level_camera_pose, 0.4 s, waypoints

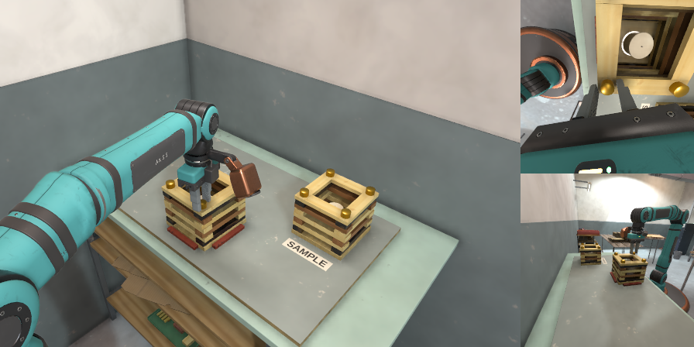R -131 625 783, 0 100 -1, 45 1 89, 33. Base. Camera 789, 1 57 82, 100 -2 0
R467656446500600499545501589033 B500500500

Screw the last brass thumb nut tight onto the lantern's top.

R467656446500600500450500586033
